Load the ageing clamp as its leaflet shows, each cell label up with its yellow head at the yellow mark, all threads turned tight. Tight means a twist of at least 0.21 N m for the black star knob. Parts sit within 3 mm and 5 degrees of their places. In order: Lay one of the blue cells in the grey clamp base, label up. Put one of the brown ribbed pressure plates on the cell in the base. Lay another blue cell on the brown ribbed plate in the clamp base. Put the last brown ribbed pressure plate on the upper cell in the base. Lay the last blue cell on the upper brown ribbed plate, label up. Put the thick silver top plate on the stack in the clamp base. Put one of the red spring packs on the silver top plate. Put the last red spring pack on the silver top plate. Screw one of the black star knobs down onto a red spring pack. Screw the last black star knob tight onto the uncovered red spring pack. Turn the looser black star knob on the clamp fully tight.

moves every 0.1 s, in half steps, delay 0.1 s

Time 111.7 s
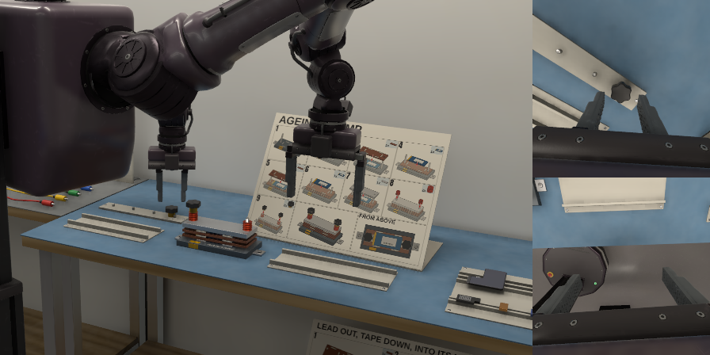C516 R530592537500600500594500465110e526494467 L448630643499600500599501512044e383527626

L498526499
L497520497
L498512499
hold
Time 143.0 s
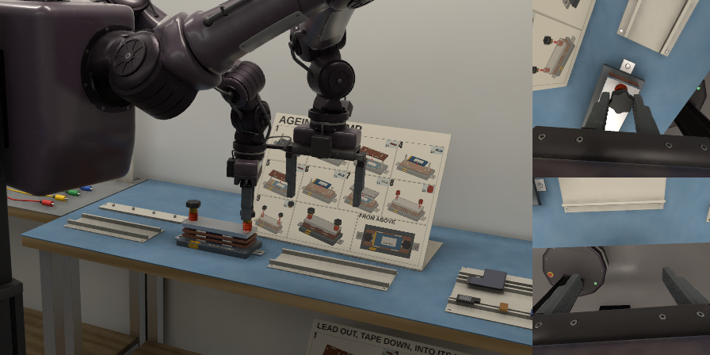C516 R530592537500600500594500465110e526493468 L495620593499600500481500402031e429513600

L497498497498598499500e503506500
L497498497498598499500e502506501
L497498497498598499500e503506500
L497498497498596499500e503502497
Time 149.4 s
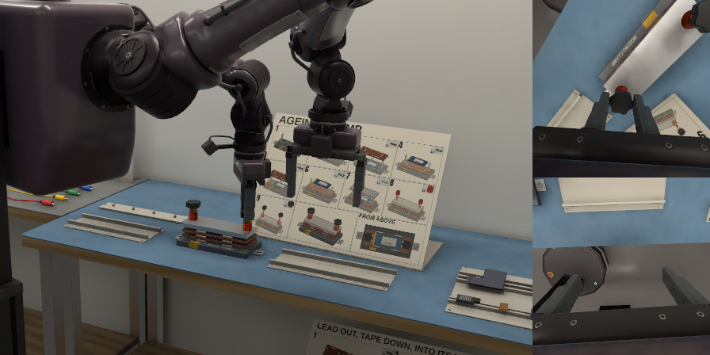C516 R530592537500600500594500465110e526493468 L495620593499600500488500599031e427525606

L497498497498604499500
L497498497498578499500
L497498497500550500500
L497498497500540500500
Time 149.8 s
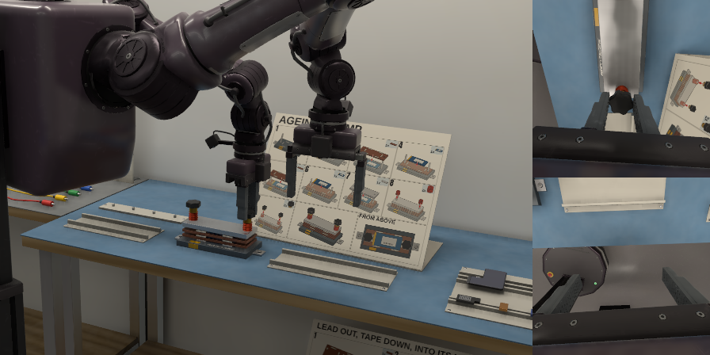C516 R530592537500600500594500465110e526493467 L495620593499600500552500585031e428519604

L497498497498538499500e505488491
L497498500500500500500
hold
hold
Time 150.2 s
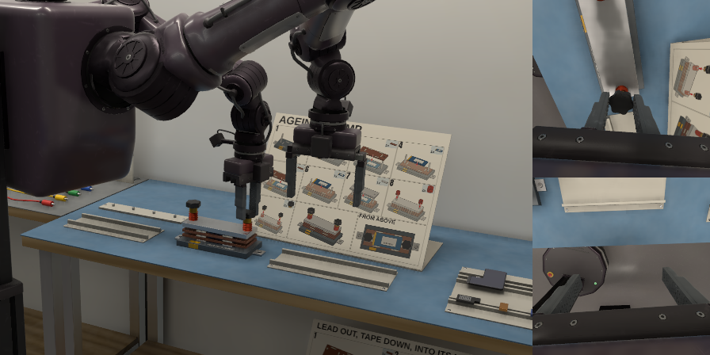C516 R530592537500600500594500465110e526494467 L495620593499600500562500578031e428517602

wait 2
L497498497500500500500
L497498497500514500500
L497498497500532500500
L497498497500552500500
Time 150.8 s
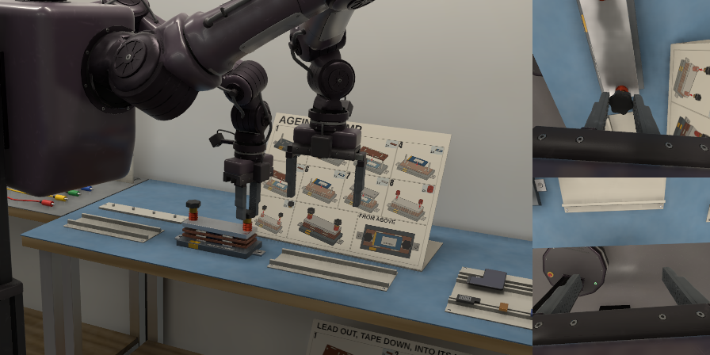C516 R530592537500600500594500465110e526494467 L495620593499600500565500576031e428517602

L497498497500564500500
L497498497500556500500
L497498497500542500500
L497498497500524500500
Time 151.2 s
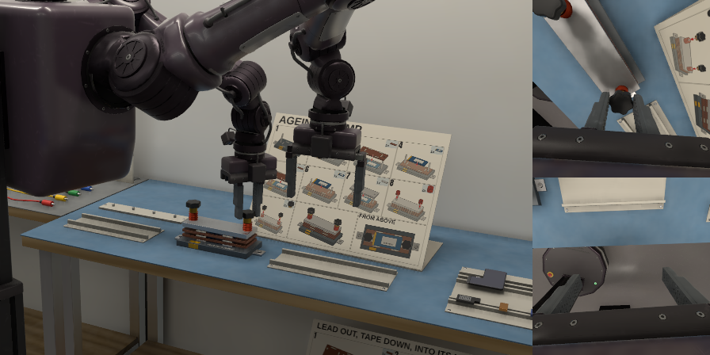C516 R530592537500600500594500465110e526494467 L495620593499600500589501545031e429515601

L497498497500510500500
hold
hold
L497498497500526500500
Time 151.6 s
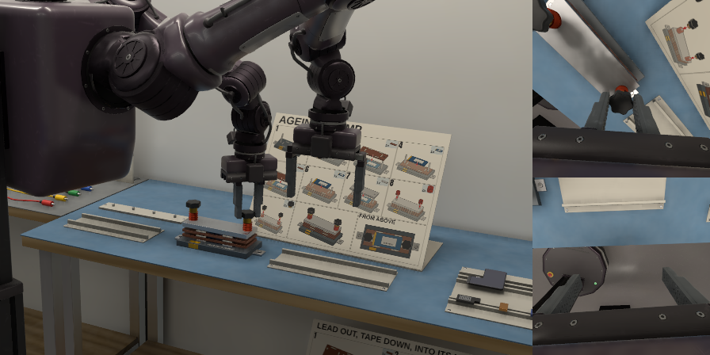C516 R530592537500600500594500465110e526494467 L496620593499600500594501535031e429514600

L497498497500554500500
L496498499498582499500e504502498
L496498499498602499500e499506504
L496498499498610499500e503504500
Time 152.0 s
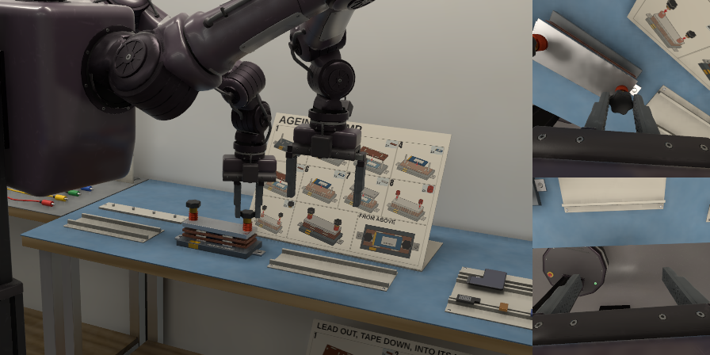C516 R530592537500600500594500465110e526494467 L496620593499600500600501499031e430513600

L496498499498612499500e503500497
L496498499498612499500e504506498
L496498499498612499500e502508501
L496498499500476500500e504500495
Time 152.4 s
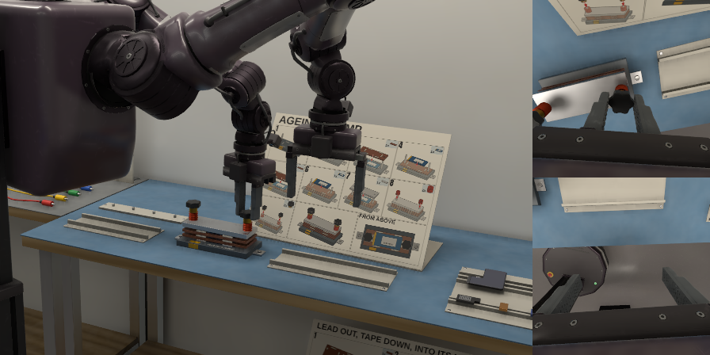C516 R530592537500600500594500465110e526493467 L496620593499600500567500425032e430513600

L497498500
hold
hold
hold
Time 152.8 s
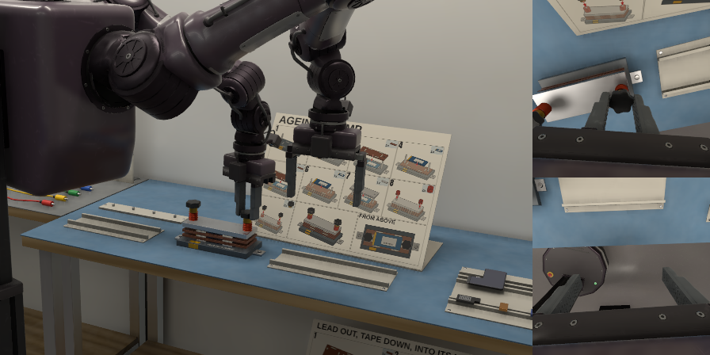C516 R530592537500600500594500465110e526493467 L495620593499600500574500432031e430512599

L497498500500514500500e503514503
L497498500500534500500
L497498500500552500500
L497498500500564500500e504502495
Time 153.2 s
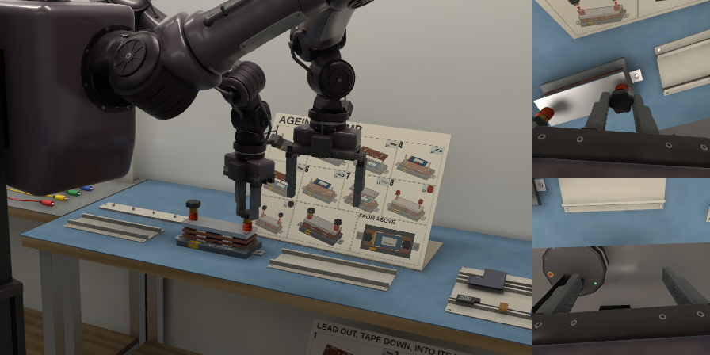C516 R530592537500600500594500465110e526493468 L495620593499600500566500425031e429513600

L497498500500558500500
L497498500500546500500e504506498
L496498499501528498500
hold
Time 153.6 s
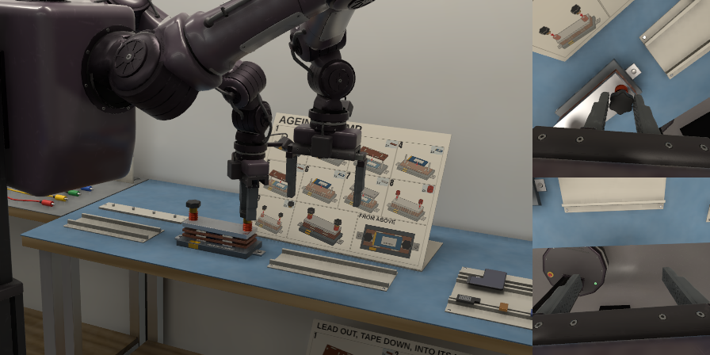C516 R530592537500600500594500465110e526493468 L496620593499600500532500405032e430513600

hold
L496498499499502502512
hold
L496498499500502500500
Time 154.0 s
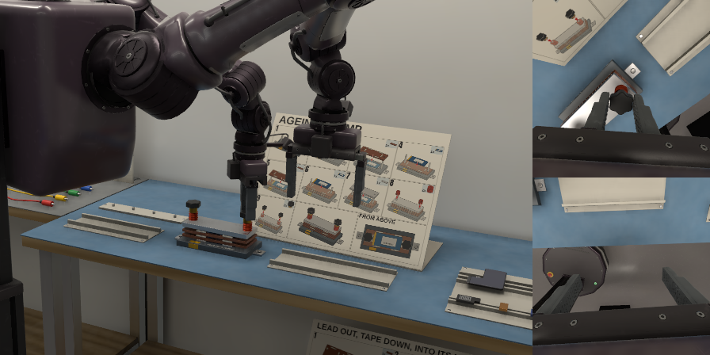C516 R530592537500600500594500465110e526493468 L496620593499600500528500404032e430513600

hold
L497496500500498500500
L497476500500480500500
L496456499498460499500
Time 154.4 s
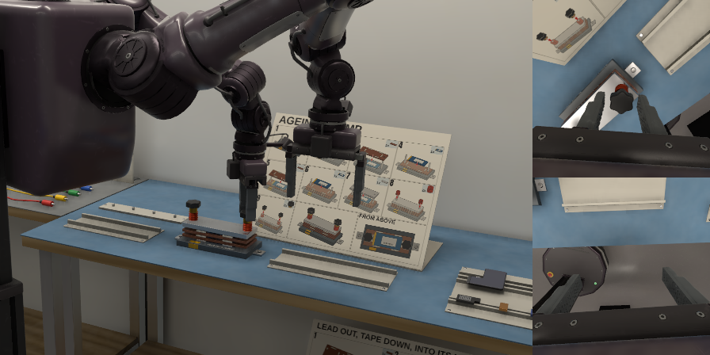C516 R530592537500600500594500465110e526493468 L495620593499600500528500404044e430513600

L486454504498440499500
L478464508500424500500
L466480513502408501500
L458494517500396500500
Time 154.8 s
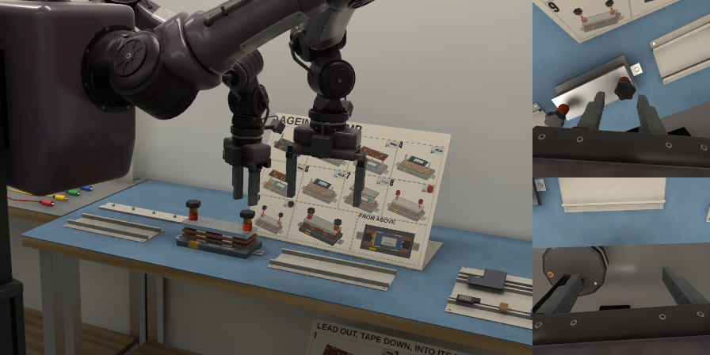C516 R530592537500600500594500465110e526493468 L493611594500600500566500425044e425511604

L454500519500392500500e461522538
L452500520499390502500e463520532
L454498519499390502500e466510526
L453498516500392500500e465504523
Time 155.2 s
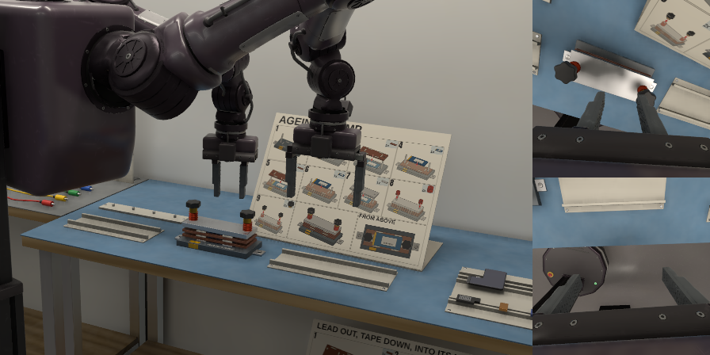C516 R530592537500600500594500465110e526494467 L484610598500600500600500497044e416515613

L454498519502392501500e466498519
L454498519499390502500e464502519
L454498519500390500500e462500518
L454500519500392500500e465498515
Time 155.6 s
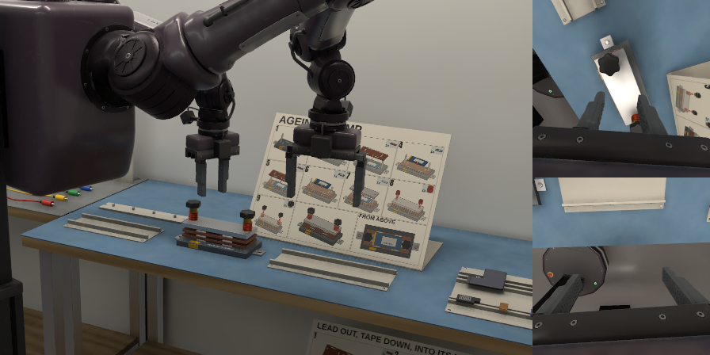C516 R530592537500600500594500465110e526494467 L475610602500600500570500572044e407515618

L458502517500390500500e466500513
L465506515500390500500e474502510
L478516508499394502500e489512507
L490524502499398502500
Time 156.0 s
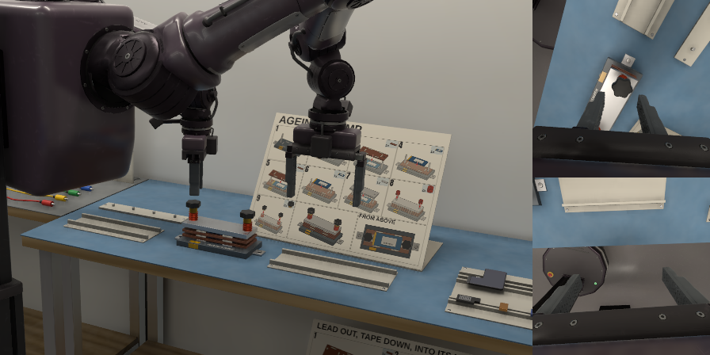C516 R530592537500600500594500465110e526494467 L466611606500600500494500600044e398515621

R498500499 L497526500500414500500
L498522499500434500500
L498522499500462500500
L497522497500488500479
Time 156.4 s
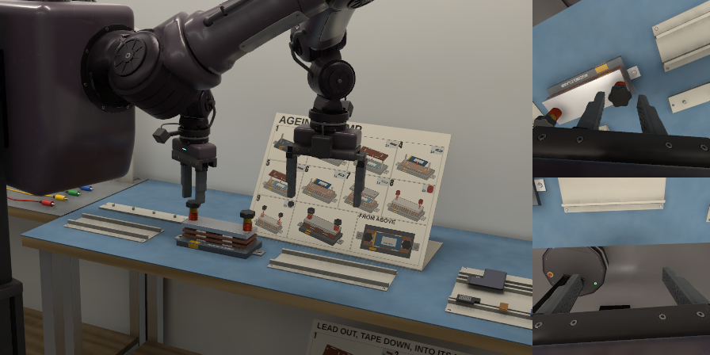C516 R530592537500600500594500465110e526494467 L465616606499600500434500575044e398521623

L496514499
hold
hold
hold
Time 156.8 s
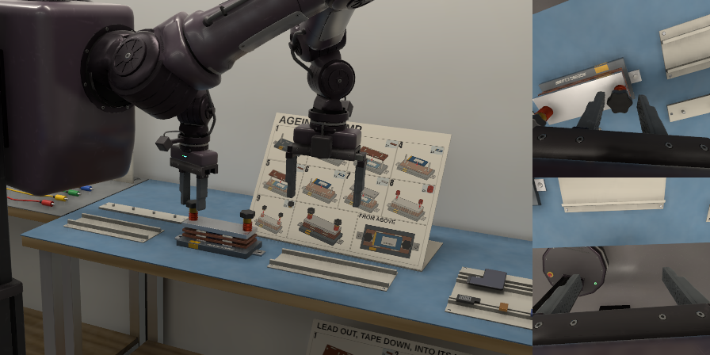C516 R530592537500600500594500465110e526494467 L465620606499600500430500572039e399524623

hold
hold
hold
L496498502500526500500
L496498502500554500500e505484497
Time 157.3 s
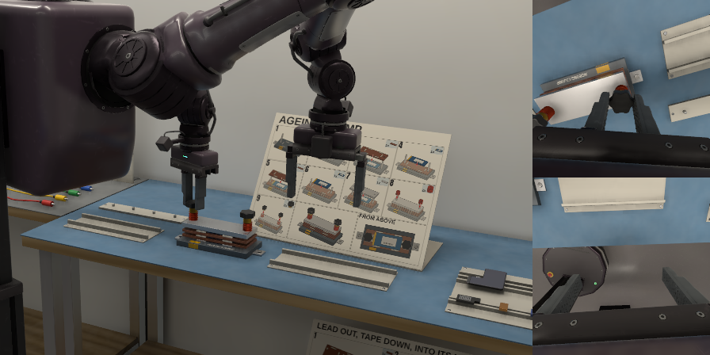C516 R530592537500600500594500465110e526493467 L465620606500600499432500574031e399524623

L496498502501582498500
L496498502501604498500e509474492
L496498502500612500500
L496498502500614500500e510472490
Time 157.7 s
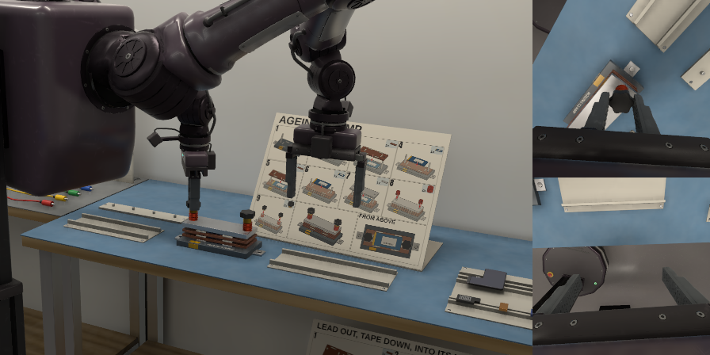C516 R530592537500600500594500465110e526494467 L465620606499600500491500600031e400519622

L495498503500614500500
L495498503500614500500e512470489
L495498503498614499500
L495498503498614499500e513470485
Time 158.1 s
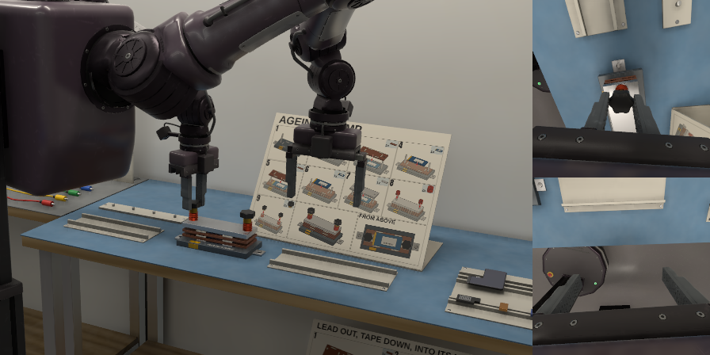C516 R530592537500600500594500465110e526493468 L465620606499600500570501572031e402513619

L495498503500614500500e508482491
L495498503501614498500
L496498505501614498500e504500498
L496498505501614498500e503502500
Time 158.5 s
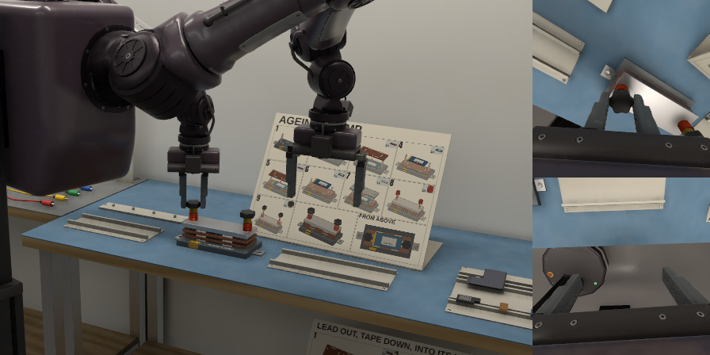C516 R530592537500600500594500465110e526493468 L465620606499600499600501494031e403509617

L496498505501614498500e503502500
L496498505501614498500e500502500
L497498503500614497500e501500498
L497498503500614497500e499502502
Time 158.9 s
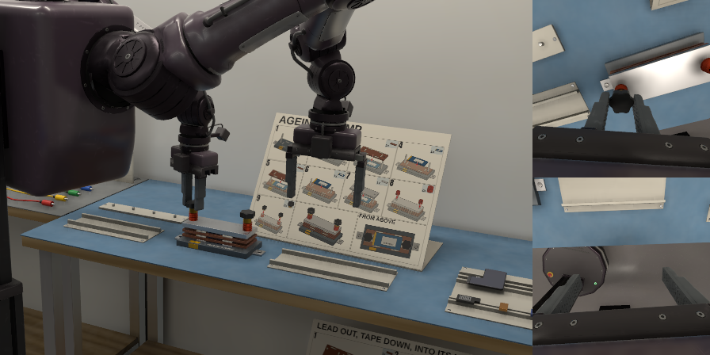C516 R530592537500600500594500465110e526494467 L465620606499600500561500421031e404509617

L497498503500616497500e500500500
L497498503498614499500e499502502
L497498503498614499500e499502502
L497498503498608499500e500500500
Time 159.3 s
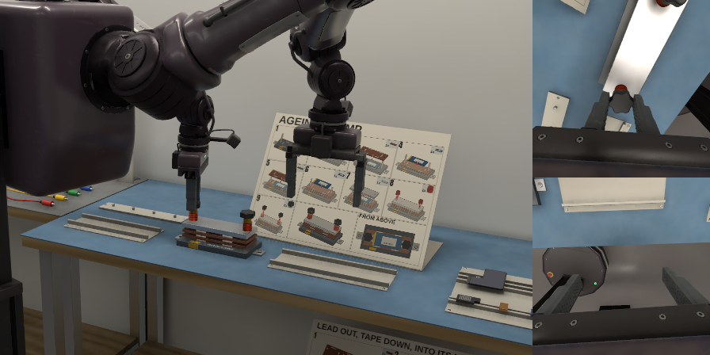C516 R530592537500600500594500465110e526494467 L465620606499600500480500402031e404509617

L497498503498582499500
L497498503498554499500e496508505
L496498502500542500500
L496498502500540500500
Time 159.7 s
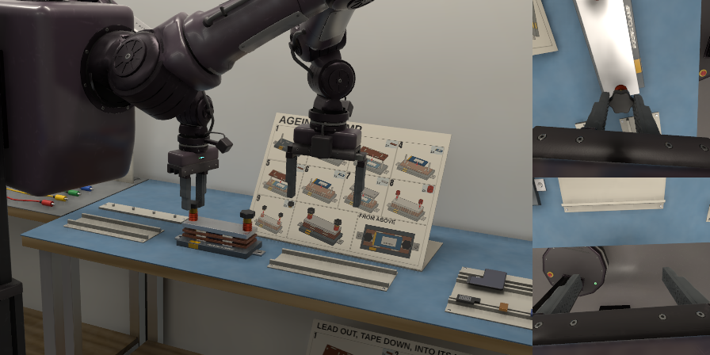C516 R530592537500600500594500465110e526494467 L465620606500600500432500427031e403509617

L497498500500538500500
L497498500500542500500e503504500
L497498500500570500500e500508503
L496498502500596500500
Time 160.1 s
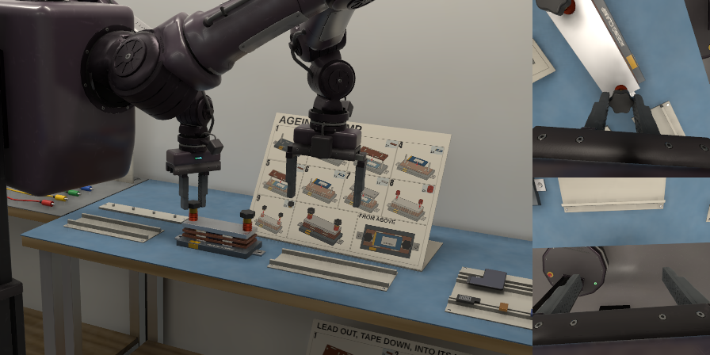C516 R530592537500600500594500465110e526494467 L465620606500600500411500454031e404509617

L496498502500590500500
L496498502500568500500
L496498502500538500500
hold
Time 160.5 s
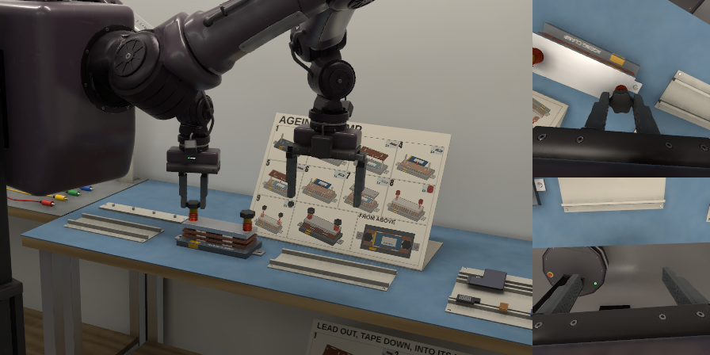C516 R530592537500600500594500465110e526494467 L465620606500600500401500511031e405506616

hold
L496498502500500500510
hold
hold
hold
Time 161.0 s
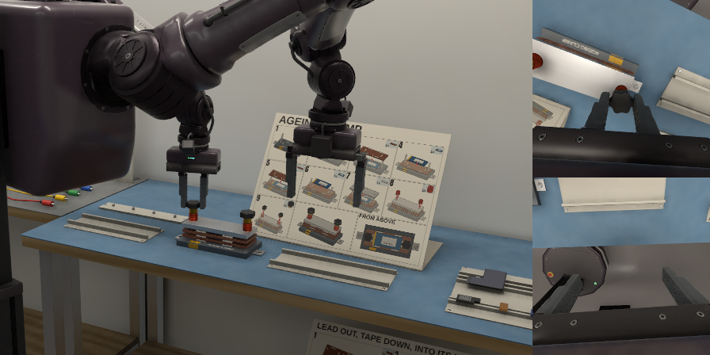C516 R530592537500600500594500465110e526494467 L465620606500600500401500513037e405506616

L497500497500496500500
L497500497500474500500
L497498497500448500500
L497498500500420500500
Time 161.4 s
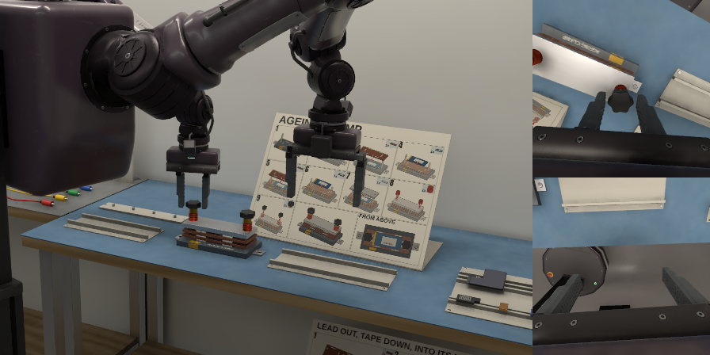C516 R530592537500600500594500465110e526494467 L465620606500600500400500504041e405506616

L497500500500398500500
L497500500500390500500
L498498499500388500500
L498498499500388500500
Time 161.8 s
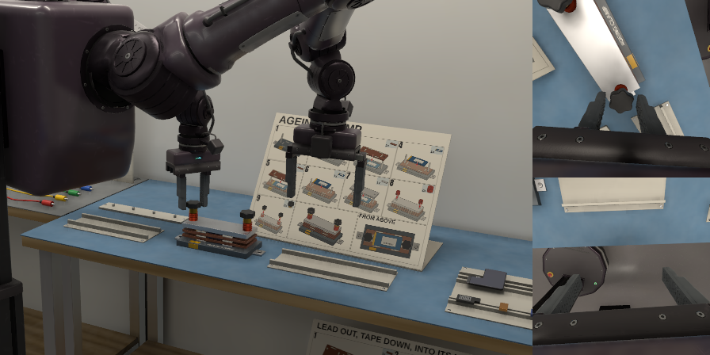C516 R530592537500600500594500465110e526494467 L465620606500600500422500438041e402512619

L498500499500390500500
L497500500500388500500e494524508
L497498500500388500500
L497498497502390501500
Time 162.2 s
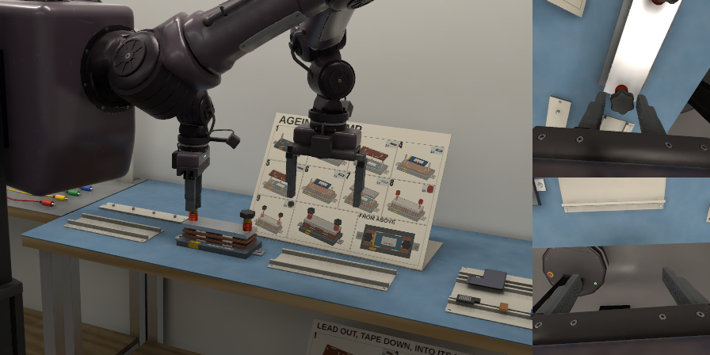C516 R530592537500600500594500465110e526494467 L465620606500600499496499400041e400519621

L497500500502390501500
L497500500500388500500e503506500
L497498500500388500500
L498498499500388500500e503504500
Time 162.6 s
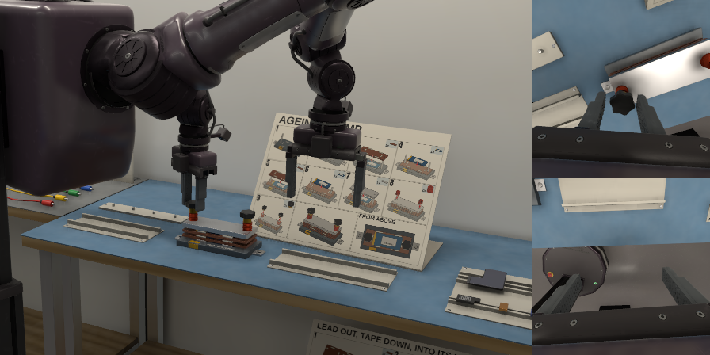C516 R530592537500600500594500465110e526494467 L465620606499600500572500431041e399523622

L497500497500388500500e504498498
L497498500500388500500e504498498
L497498500500388500500e504500498
L497498500500390500500
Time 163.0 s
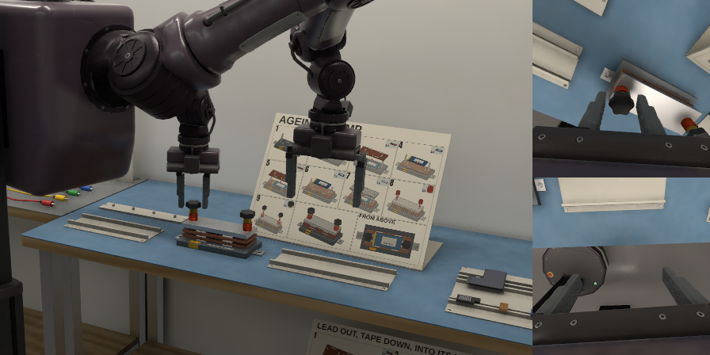C516 R530592537500600500594500465110e526494467 L465620606500600499600500509041e399523623

L497498497500390500500e504500498
L496500499500388500500e508500496
L498498499502388501500e507498498
L497500497500388500500e503504500
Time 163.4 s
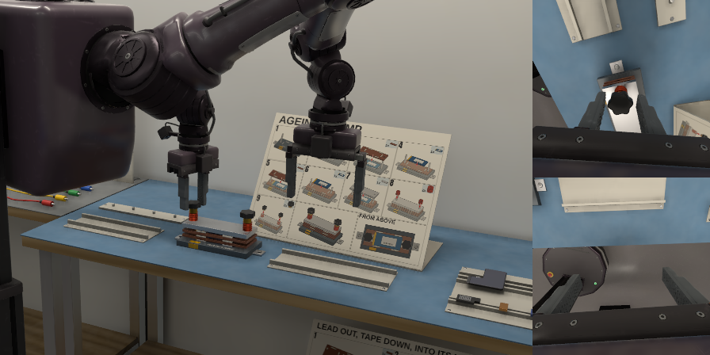C516 R530592537500600500594500465110e526494467 L465620606500600500559500581041e399523623

L497498500500388500500e504498498
L497500500500388500500e503504500
L497498500500392500500
L496500499500410500500
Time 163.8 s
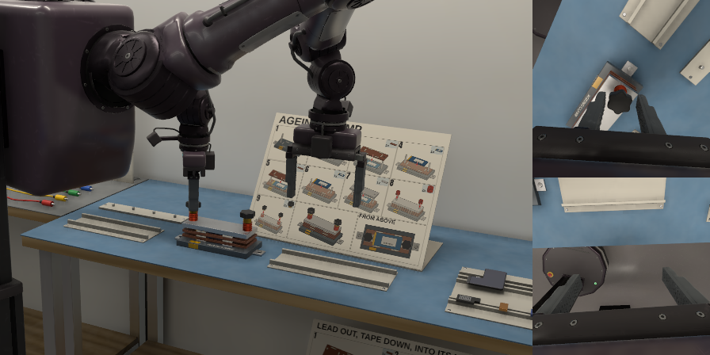C516 R530592537500600500594500465110e526493467 L465620606500600500478500598041e399523622

L497500500500434500481e499510502
L497498500500464500500
L498498499500488500500
L498498499
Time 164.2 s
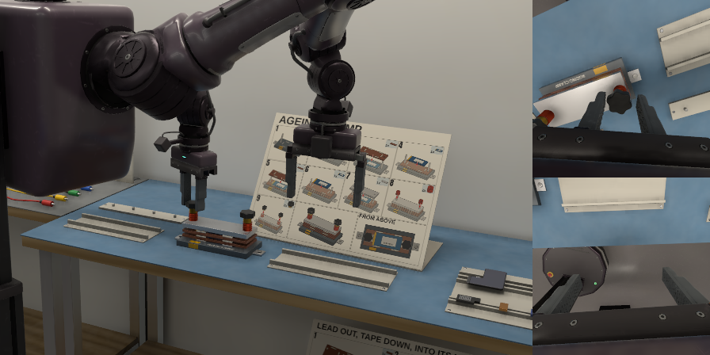C516 R530592537500600500594500465110e526494467 L465620606499600500433500574041e398526623

L496498502500500500500
hold
hold
hold
L496498502500526500500
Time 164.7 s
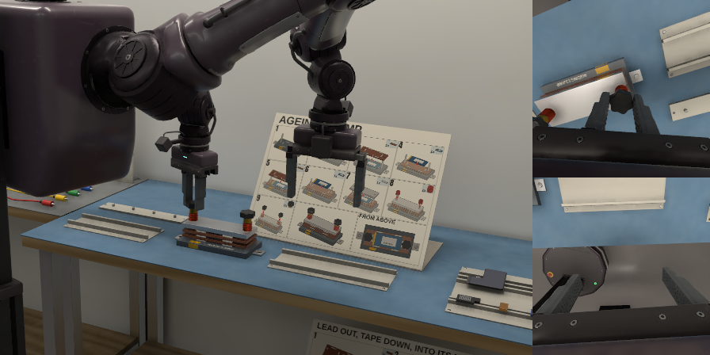C516 R530592537500600500594500465110e526494467 L465620606499600500432500574031e398526623

L496498502500556500500
L496498502500584500500
L496498502500598500500e505480497
L496498502500580500500
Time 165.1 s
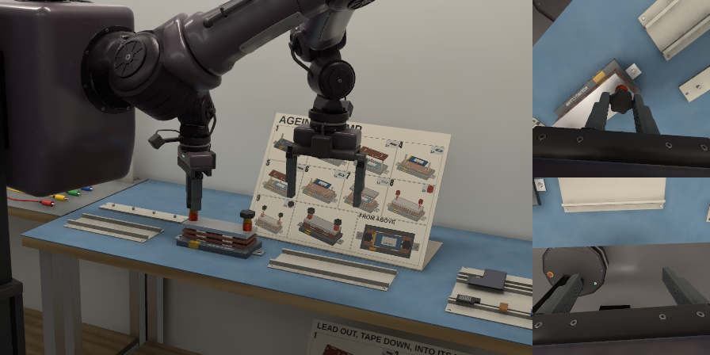C516 R530592537500600500594500465110e526494467 L465620606499600500472500596031e399524623

L496498502500556500500
L495498503498544499500
L495498503498540499500e503486497
L497498500500492500500
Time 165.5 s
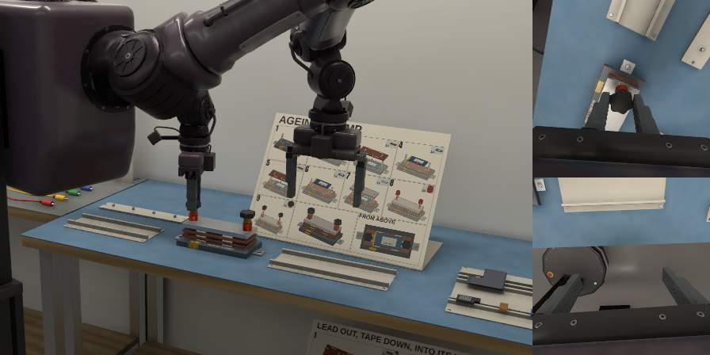C516 R530592537500600500594500465110e526493467 L465620606500600500513500599031e399521622

hold
hold
hold
hold
L497498500500516500500
